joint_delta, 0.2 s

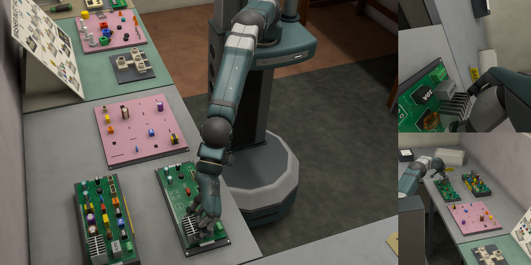R joints 35 66 47 19 -47, 722 -477 48, 2 -55 -84, 100 2 1, 29, tips 11 17 124, 13 77 125, 6 45 64. Torso joints 541. Base. Camera 1308 -653 909, -71 23 -67, 31 95 0

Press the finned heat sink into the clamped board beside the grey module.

R500518484507500485t507537489i507462487m500500499 T499 B500500500
